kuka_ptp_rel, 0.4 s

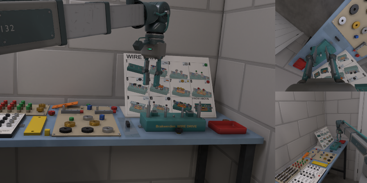R joints 50 99 126 134 0 -99 -6, 507 -543 189, -1 0 -100, 69 72 0, 27. Torso joints 679. Base. Camera -416 -306 331, 96 -20 -19, -19 -98 6

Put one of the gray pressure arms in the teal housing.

PTP_REL {A1 -7.07, A2 -2.53, A3 9.9, A4 9.7, A5 -0.21, A6 2.64, A7 18.73}
